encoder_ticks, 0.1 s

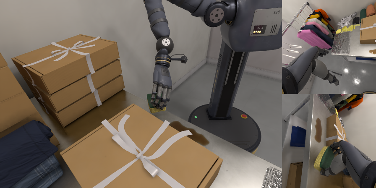R joints 3 121 -40 125 16 -21 68, 421 -501 73, 17 -41 -90, 95 30 4, 79, tips 15 -1 124, 21 93 125, 4 92 125, -12 86 122, -27 88 109. L joints 123 3 -82 80 85 -97 76, 502 -88 381, 0 0 -100, -100 0 0, 96, tips 15 12 123, 21 -106 124, 4 -106 125, -13 -107 122, -28 -104 102. Torso joints 607. Camera 945 -487 498, -79 -12 -60, -8 99 -10
2077,3430,1596,3469,2235,1808,2824,79,15,-1,124,21,93,125,4,92,125,-12,86,122,-27,88,109,3451,2079,1115,2953,3014,943,2916,96,15,12,123,21,-106,124,4,-106,125,-13,-107,122,-28,-104,102,607

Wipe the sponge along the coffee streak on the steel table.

2015,3397,1657,3418,2211,1883,2770,64,16,4,124,21,91,125,4,91,125,-12,86,122,-27,88,109,3451,2079,1115,2952,3014,943,2915,96,15,12,123,21,-106,124,4,-106,125,-13,-107,122,-28,-104,102,607
